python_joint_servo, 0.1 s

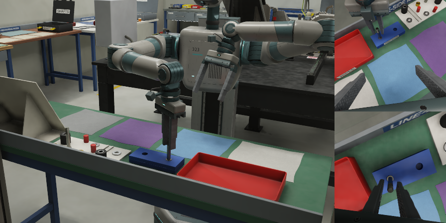R joints 93 9 -91 70 -87 91 -80, 697 1 91, 0 0 -100, -64 -77 0, 32. L joints 114 39 -91 138 -92 76 -110, 482 87 226, 38 -24 -89, -53 -85 0, 128. Torso joints 629. Base. Camera 1837 370 645, -89 -30 -34, -32 95 1
right.servo_j([1.627, 0.161, -1.590, 1.216, -1.519, 1.581, -1.392])
right.gripper.move(0.032)
left.servo_j([1.991, 0.689, -1.583, 2.404, -1.607, 1.320, -1.928])
left.gripper.move(0.128)
torso.move(0.629)
base.move(0.000, 0.000, 0.000)

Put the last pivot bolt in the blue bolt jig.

right.servo_j([1.673, 0.158, -1.585, 1.204, -1.481, 1.609, -1.400])
left.servo_j([1.995, 0.689, -1.579, 2.400, -1.599, 1.322, -1.931])
torso.move(0.626)
